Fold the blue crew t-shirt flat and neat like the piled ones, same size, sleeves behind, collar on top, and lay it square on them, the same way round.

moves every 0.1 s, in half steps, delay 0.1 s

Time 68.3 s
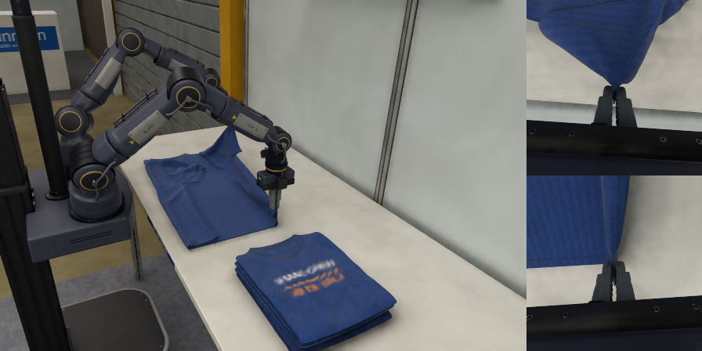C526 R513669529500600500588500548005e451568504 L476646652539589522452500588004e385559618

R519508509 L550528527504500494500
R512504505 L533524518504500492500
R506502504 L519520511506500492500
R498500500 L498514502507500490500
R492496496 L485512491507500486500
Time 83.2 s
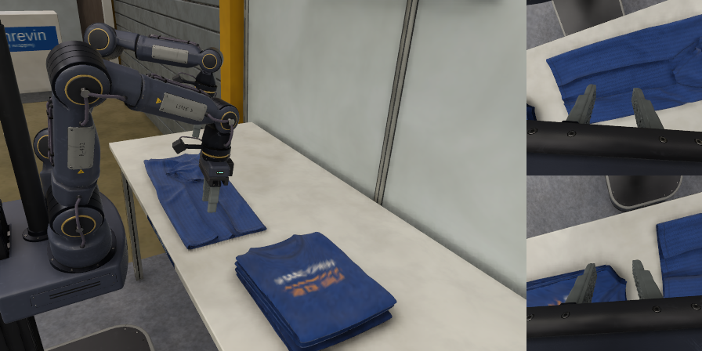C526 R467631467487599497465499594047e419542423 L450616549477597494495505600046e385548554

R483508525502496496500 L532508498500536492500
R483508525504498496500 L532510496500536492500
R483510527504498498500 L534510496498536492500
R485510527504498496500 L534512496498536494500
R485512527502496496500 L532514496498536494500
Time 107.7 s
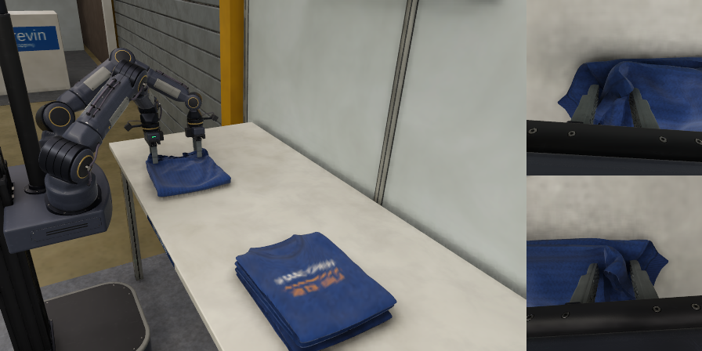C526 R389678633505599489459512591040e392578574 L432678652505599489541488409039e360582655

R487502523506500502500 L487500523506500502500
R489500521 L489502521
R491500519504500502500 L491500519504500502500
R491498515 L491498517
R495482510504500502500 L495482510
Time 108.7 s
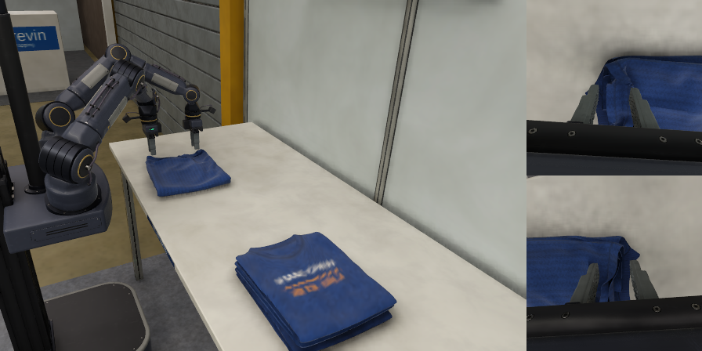C526 R387669640503600494459506591040e390575572 L429669658503600494541493409039e356576654

R505440482 L507442484
R507442476502500502500 L509442479502500500500
R510444471 L511442473
R514444467 L514444465502498502500
R516444461500498500500 L518444461
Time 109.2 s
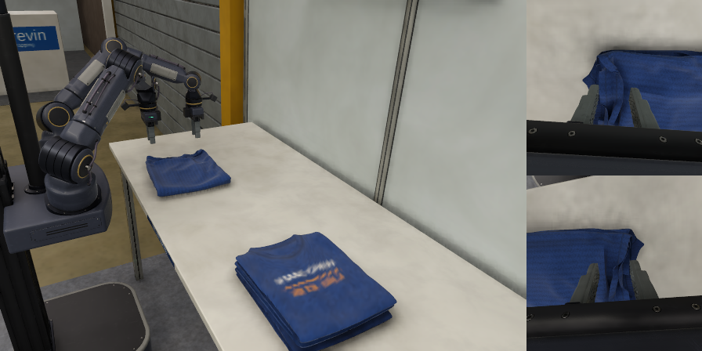C526 R389654634502600496458504591040e392565563 L431654654502600496542495409039e356570649

R518448453502498500500e521464451 L520446457
R521450449e523462445 L521448453502500500500
R523452443502500502500e519462441 L525452447
R525456439 L527458442504498502500
R529458434 L529460438
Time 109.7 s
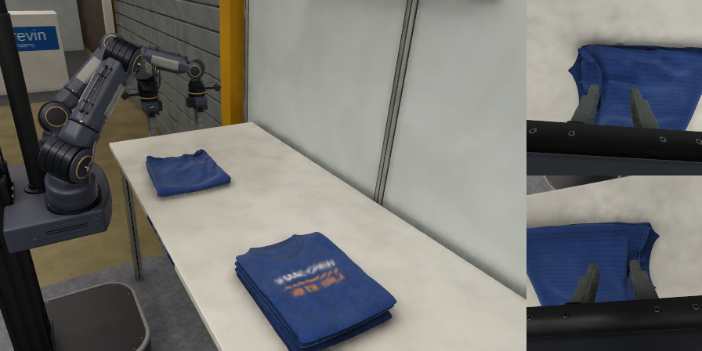C526 R394641622501600498457502590040e397554548 L437641642502600497543497410039e360567642

R528462432500498500500 L531462434
R526468430502498502500 L531468434
R528472430 L533472434502500500500
R530474430 L533474434
R528478430500500500500 L531478434
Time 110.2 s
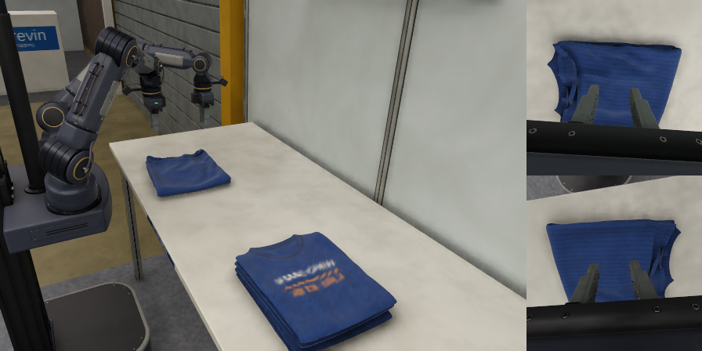C526 R402633605500600499456501590040e398547529 L446633625501600499543499410039e368566632

R526480432 L531480436502498502500
R525484437 L529484438
R523486445500500500500 L525488447
R514492465 L514492467
hold
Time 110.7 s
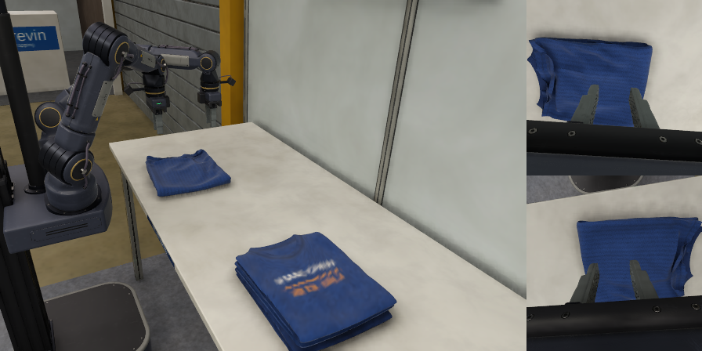C526 R409629589500600500456500590040e397543515 L453629610500600500544500410039e376569623

hold
hold
hold
hold
L496498500
R498498500
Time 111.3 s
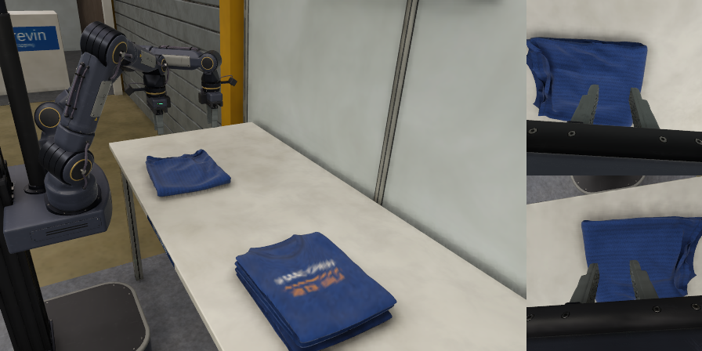C526 R409629588500600500456500590040e397543516 L454628610500600500544500410039e376569623

hold
hold
hold
R498502498500500500497 L483518511500490500521
R498504498 L467540522500480500500
R500508496 L457550528500474500500
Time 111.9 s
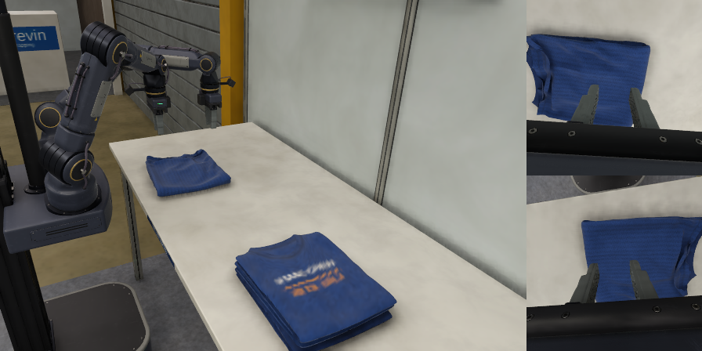C526 R409629588500600500456500590040e397543516 L451632612500600500550500413046e373568626

R500510494502500500500 L456552530500472500500
R500512492 L456556532500470500500
R500512494 L456556530500470500500
R502516492502500502500 L456558530500468500500
R502518492 L458558530500466500500
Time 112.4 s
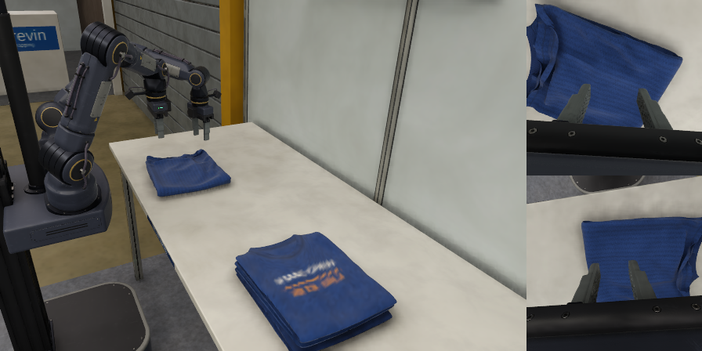C526 R410633587500600501456499590037e398544515 L439647620500600500571500430060e366565633

R503520490 L458560530500464500500
R503520490502500500500 L459558528500464500500
R503522488 L465554526500464500500
R503524488502500500500 L467552524500464500500
R503526488502500502500 L471546524500468500500
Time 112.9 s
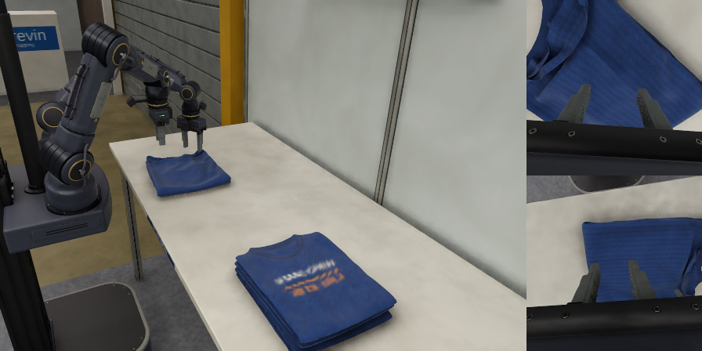C526 R411638585499600502456497590037e399544514 L431661627500600500589500454060e363564636

R503528488 L473544521500468500500
R503528486502500502500 L479540517500470498500
R503528486504500500500 L481538515502470500500
R505528486504500500500 L485532515502474500500
R505528486 L487528513500478500500
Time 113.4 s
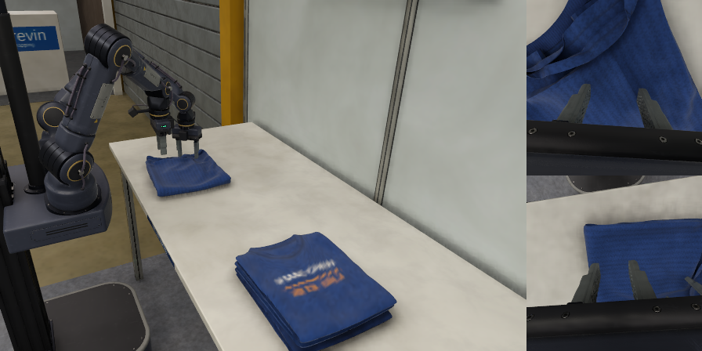C526 R412646581498600505457494590037e401545514 L425673633500600500598500482060e363566638

R505530486502500502500 L483520525500486500500
R505530486 L478512535500494500500
R503530486502500502500 L476506541
R503528488 L478506539
R505528488504500500500 L480506535
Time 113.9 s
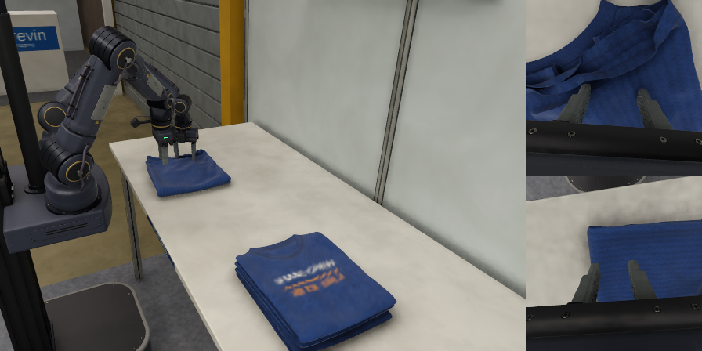C526 R414654578496600507456493590037e404546514 L420677642500600500599500489060e360567642

R503528486 L482504531
R503526486502500502500 L484500529
R503524488502500502500 L484500531
R503522490 L482500533
R503522488502500500500 L480500533
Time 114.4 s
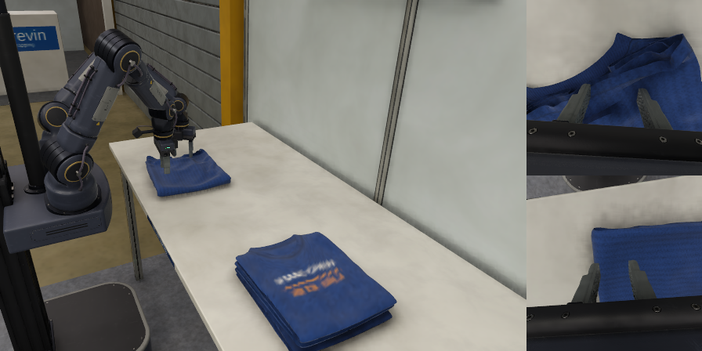C526 R415661575496600509457490590037e406548515 L416678650500600500599500489060e357568646

R503522488 L482500533
R503520490502502500500 L484502531
R502516492 L484502529
R502514492502500500500 L483496527
R502512492 L489472521500504500500
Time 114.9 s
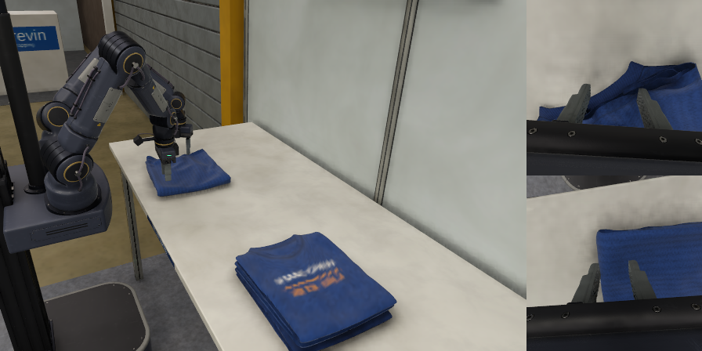C526 R416666573495599510457489590037e408549516 L411679658500600500599500489060e353568649

R502510494502500502500 L497446512500510500500
R500508494 L500432508500512500500
R500506496 L500436508500510500500
L500460504500508500500
hold
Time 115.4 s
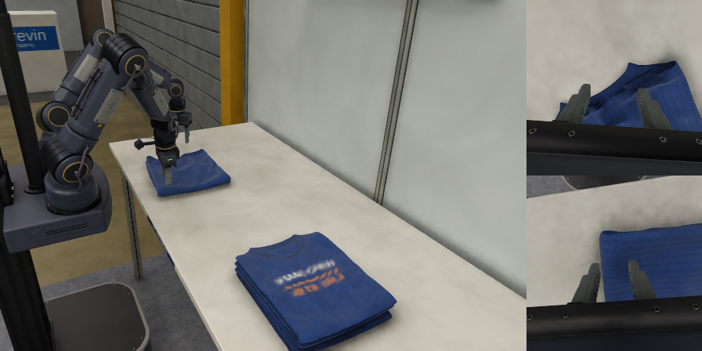C526 R417669572495599511457488590037e410550516 L411665661500600500598500480060e347563648

L500498498
hold
hold
hold
L506484496500508500492
R498500498 L513470489500516500500
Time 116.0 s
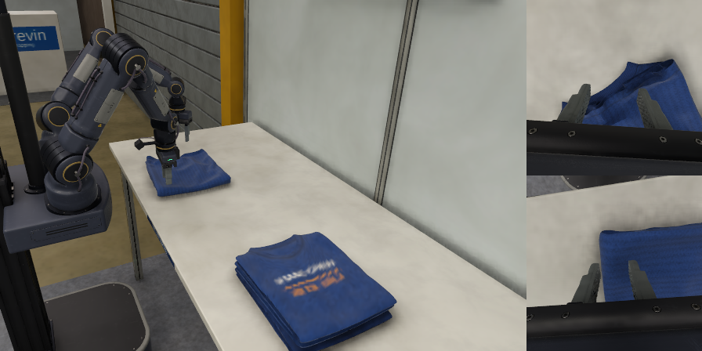C526 R417668572495599511457488590037e410550516 L412664661500600500598500478060e347563648

L521460485500522500500
L523460481500524500500
L527458477500526498500
L530456470500530498492
L534458466502532500500
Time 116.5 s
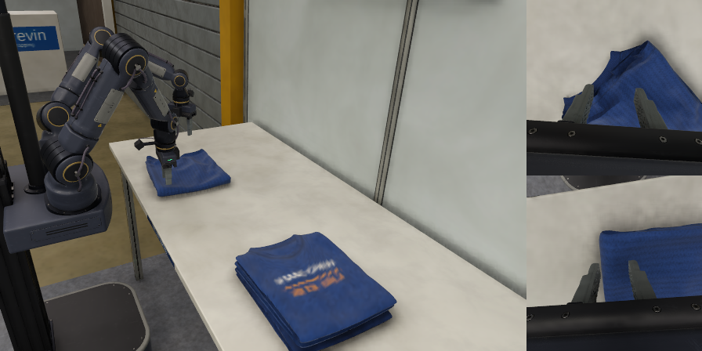C526 R416669572495599511457488590037e410550516 L419653656501600500590499456044e348561646

L536460462502532500492
L540462456500534500500
L541466452500534500500
L543472446500534500500
L543474444500534500500
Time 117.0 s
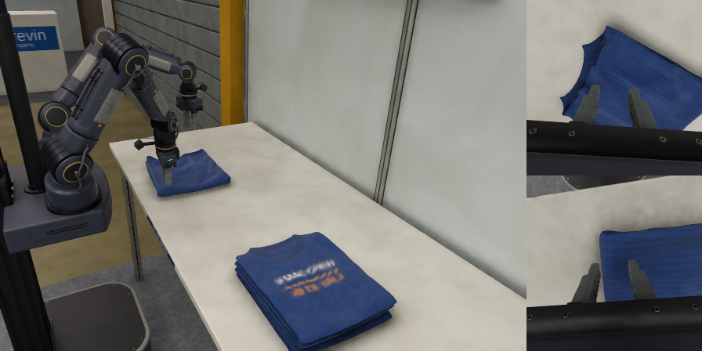C526 R417669572495599511457488590037e410550516 L429644644500600500573500431036e354562642

L543478442500532500500
L543482442500530500500
L541486442500530500500
L537488444500526500500
L533492448500524500500
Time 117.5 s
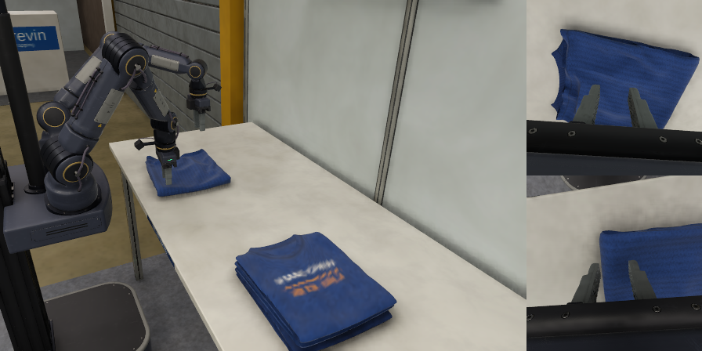C526 R417669572495599511457488590037e410550516 L440640630500600500552500414036e364565637

L530496454500520498500
L517498473500512498500
hold
L498498498500500500500
hold
L500500496
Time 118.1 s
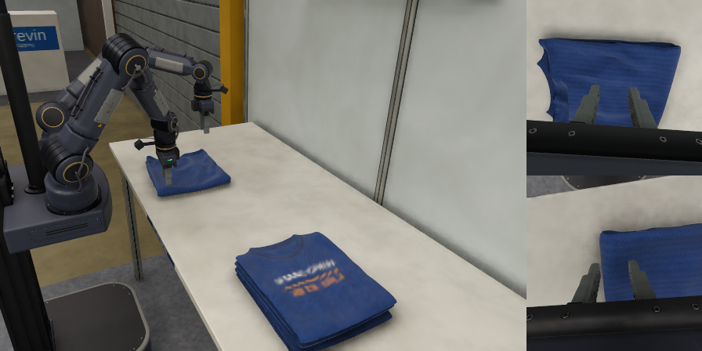C526 R417669572495599511457488590037e410550516 L444640624500600500543500410036e368567634

L509506481
R500500498 L520512463502500500500
R500502498 L527520448504500502500
Re508506498 L531526442
R498502498 L531530440504500502500
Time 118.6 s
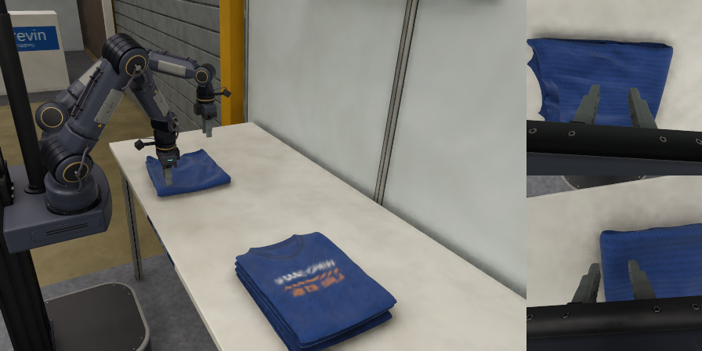C526 R417669572495599511457488590037e410550516 L448642617499600501543501410036e373569630

R500502498 L533534438504500502500
R500502498 L531538442504500502500
R500502498 L529544444504498502500
R498502498 L525544451506500502500
R498502498 L520546459506500500500
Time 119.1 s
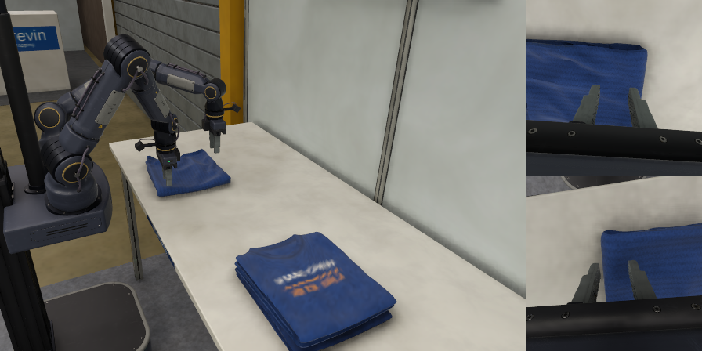C526 R417670571494599511457488590037e411551516 L458653601497600505544506410036e386580616

R498502498 L516548467504500500500
R500502498500498500500 L513546473504500502500
R500502498 L509544479504500502500
R498502498 L505540488
L502536494502500500500
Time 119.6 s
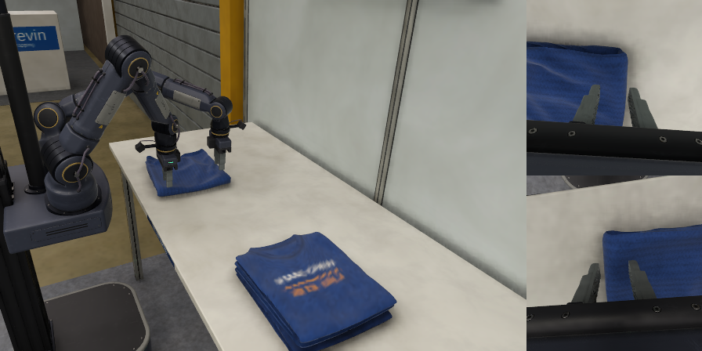C526 R417671571494599511456488589037e411551516 L462666593495599510543511411036e392588609

R498502500 L500530496502500500500
R500506500 L500522498502500500500
R498510500 L498516500
R498516500 L498516500
R496524500 L496522500
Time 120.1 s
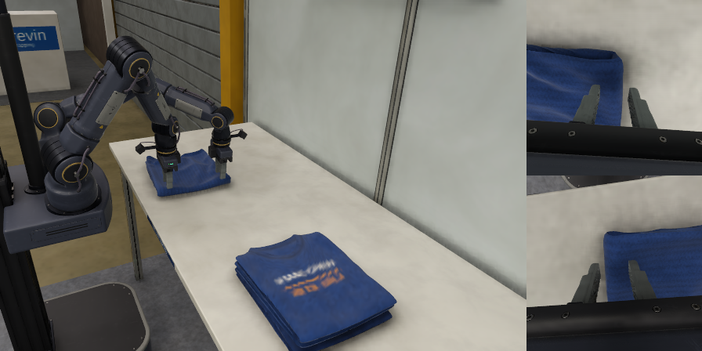C526 R417673571494599511457488589037e412552518 L462673592495599511543512411036e393592608

R498528500 L498528500
R498530502 L498530502
R498530500 L498530502
R496526500 L496526500
R498520500 L496520500
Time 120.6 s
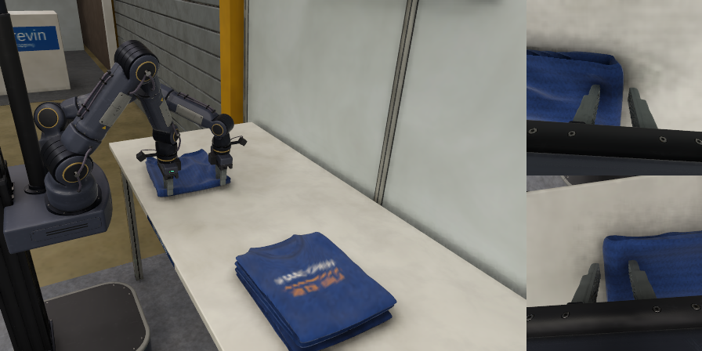C526 R417680571494599511456488589037e415556523 L462680593495599511543512411036e395595608

R498514500 L498514500
hold
hold
hold
R498504500498500500497 L498504500500500500497
R498504500498500498496 L498504500500500500496
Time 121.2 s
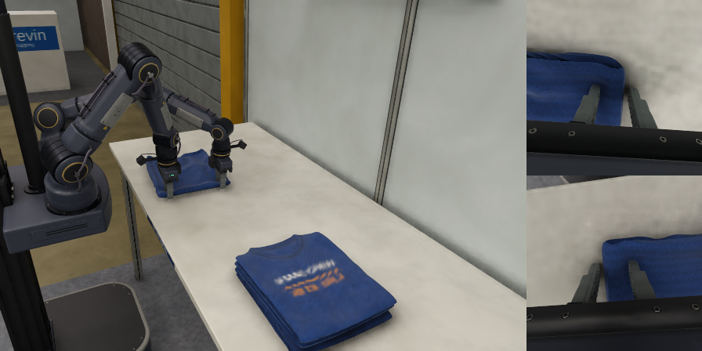C526 R417682571494599511456487589037e416557524 L462682593495599511543512411037e395596608

hold
hold
R498504498500500500500 L498504500498500500497
R500504498500500500497
L498504498500500500497
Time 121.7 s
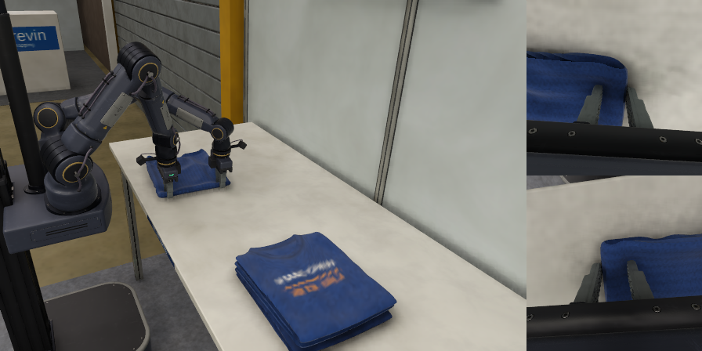C526 R417682571495599512456487589031e416557524 L462682593494599511544513411030e395597608

R500504496498500500497
L498504498498500498497
R500504496498500498497
L498504498498502500497
R498504498498500500497
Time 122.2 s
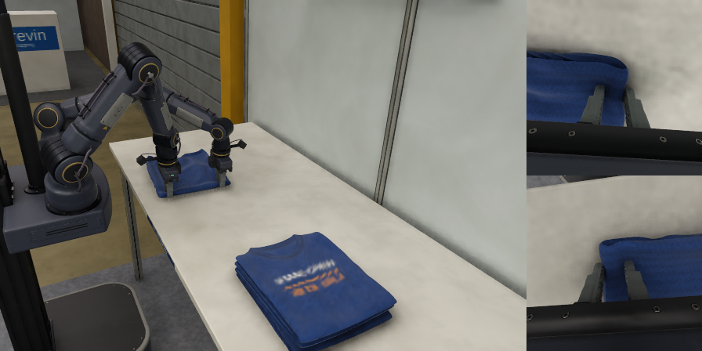C526 R417682571495599512456487589026e416557524 L462682593495599511544512411023e395596608

L500506496500500500497
hold
L498504498
hold
R498504498496500498500 L496504500498500498497
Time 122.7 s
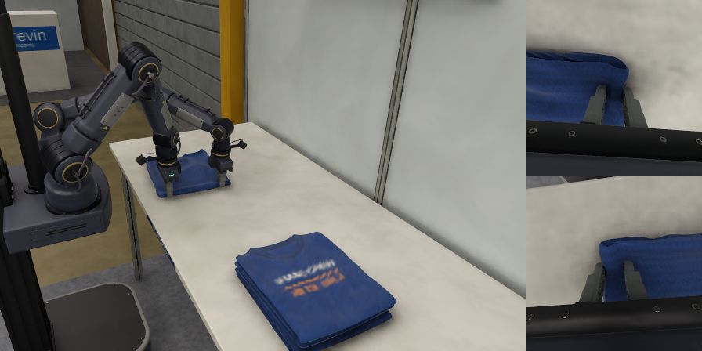C526 R417682571494599512456487589025e416557524 L462682593495599512544513411021e395596608

R496504500 L496504502496500498496
R496504502496500498497
R496504502498500498496 L496504504
R496504502498500500508 L494504504
R496504502498500500497 L494504504498500500500
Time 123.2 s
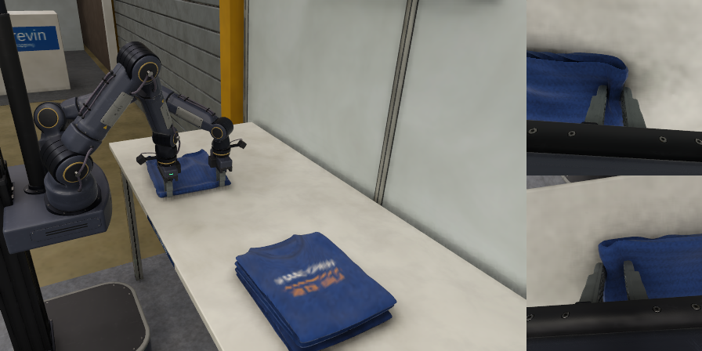C526 R417682572496599510456489589021e415556526 L462682593495599510544511411018e395595609

R496504502 L494504504
R496504502498500498500 L494504504498500498500
R496504502 L494504504498500498497
R494504504498500498500 L494504506498500500508
R496504502496500500497
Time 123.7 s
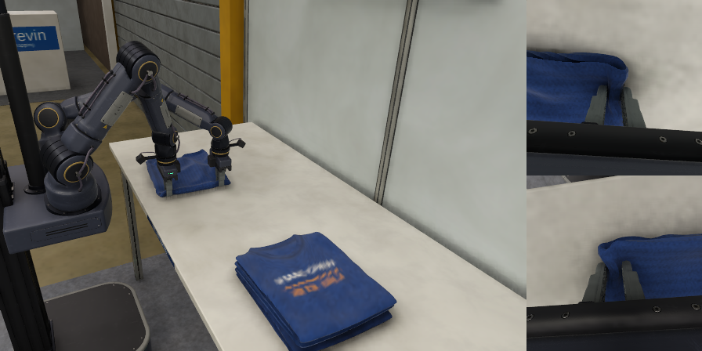C526 R417682572496599509457490590019e414556527 L461682594497600508544509411018e394595611

R496504502 L496504504498500500500
R496504502498500498497 L496504504498500500508
R494504504 L494504506
R494504502498500498497
R496504502 L494504504498500498500
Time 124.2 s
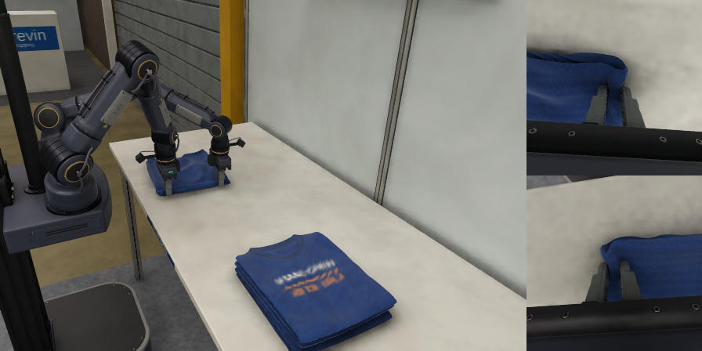C526 R416682574497600508457492590013e413556529 L461682595496600507544508411017e394594612

R496504502498498500497 L494502504
hold
R496504500498500500500 L496504502500500500508
hold
hold
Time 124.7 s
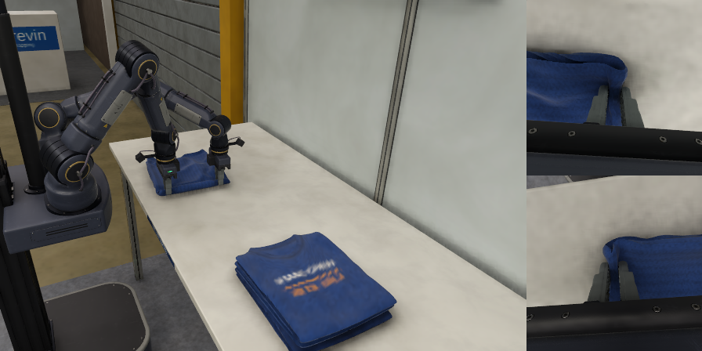C526 R416682574497600506456493590011e413556530 L461682595497600506544507410016e393593614

hold
R496504500500500500494 L496504502500500500490
R496504500500500500494
R496504500500500500494
hold
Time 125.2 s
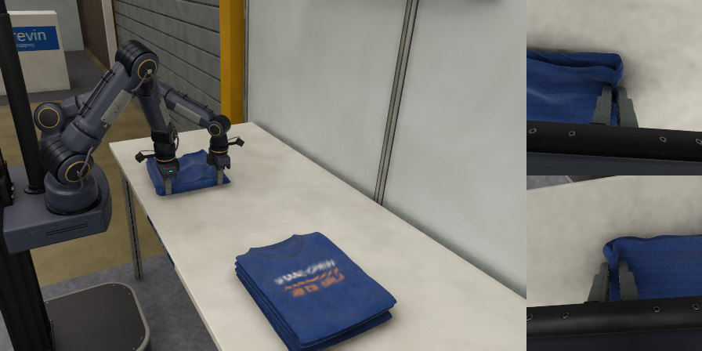C526 R416682574497600506457493590010e413556530 L461681595497600506544507410007e393593614

hold
R498502500 L498504502
R498498500 L498498502
R496490500 L498490502
R496480500 L498480502
R496470502 L498472500
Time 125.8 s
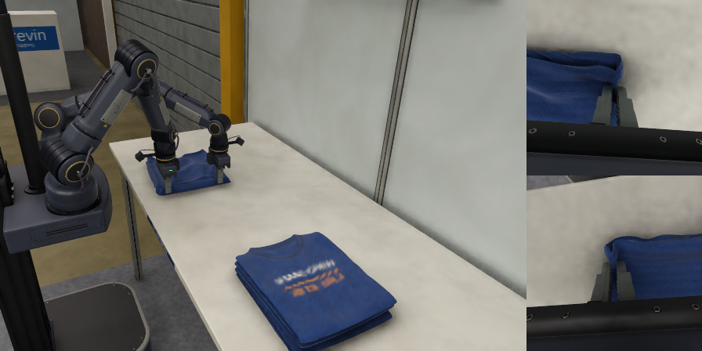C526 R416680574497600506457493590006e412555528 L461680596497600506544507410006e392592614

R496462502 L496462502
R496456504 L494456504
R494454506 L494452506
R493452510 L494452508
R493450512 L493450512
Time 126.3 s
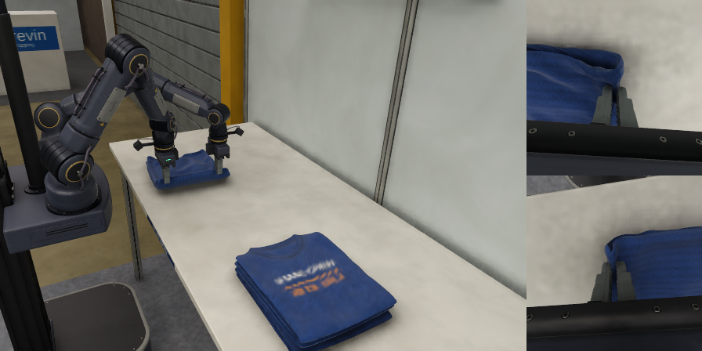C526 R415669575497600506457493590006e408550522 L460669597497600506544507410006e390586615

R491452513 L491450513
R491456513 L491454513
R491456515 L491456515
R493462514 L491462515
R493468514 L491466515
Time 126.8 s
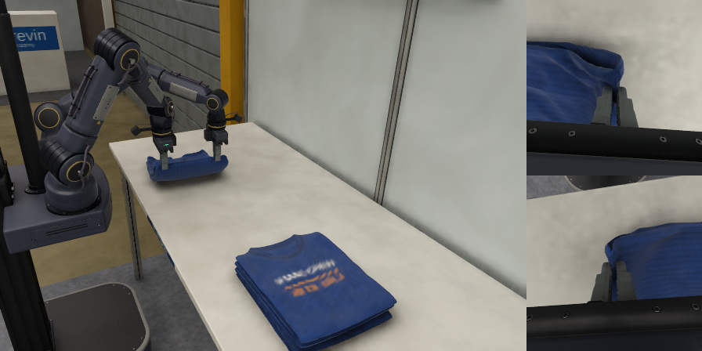C526 R413657579497600506457493590006e404547517 L458657601498600506544507410006e386580617

R493478510 L493476510
R492484506 L494482508
R496490504
hold
hold
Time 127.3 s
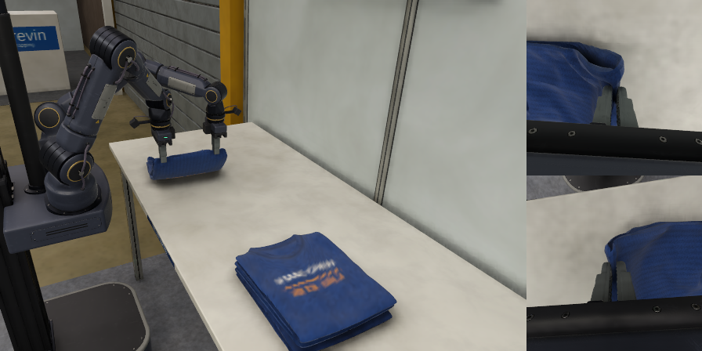C526 R412654581497600506456493590006e402546517 L457654602497600506544507410006e384578618

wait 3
R498498498
R498490498e508496498 L498490500e504500504
R498476500e508480498 L498474500e504484504
R498460500e504464500 L498458500e502466500
R496448500e500456498 L498448498e502458498
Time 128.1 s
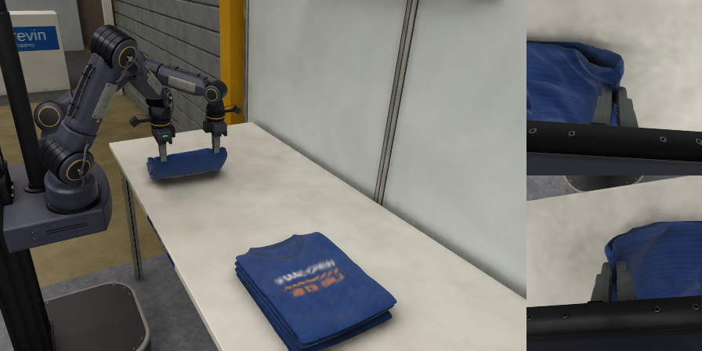C526 R413650581497600506457493590006e403542516 L457650602497600506544507410006e385574619

R498446498e500454496 L498446498e502456498
R498450500e500456500 L496450500e502458498
R498456500e502458502 L498456500e502460498
R498458500e502460502 L498458500e504462498
R498464498e504462506 L498462500e504464500
